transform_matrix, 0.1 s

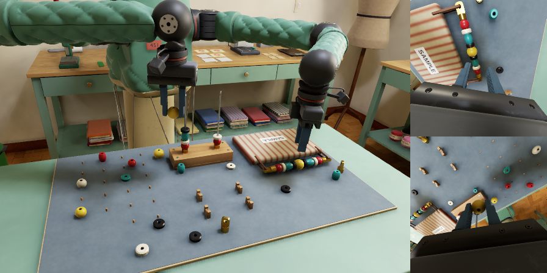R 768 -181 203, 1 0 -100, -48 -88 0, 30. L 892 141 108, 0 0 -100, 85 -53 0, 36. Camera 1409 -411 500, -79 39 -48, 43 90 4
right matrix: 0.878 -0.479 0.005 0.768 -0.479 -0.878 0.000 -0.181 0.004 -0.003 -1.000 0.203; gripper: 0.030
left matrix: 0.533 0.846 -0.003 0.892 0.846 -0.533 -0.004 0.141 -0.005 -0.001 -1.000 0.108; gripper: 0.036

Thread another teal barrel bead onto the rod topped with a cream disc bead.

right matrix: 0.878 -0.479 0.002 0.746 -0.479 -0.878 0.001 -0.161 0.001 -0.002 -1.000 0.236; gripper: 0.027
left matrix: 0.496 0.868 0.005 0.924 0.868 -0.496 -0.003 0.180 0.000 0.006 -1.000 0.092
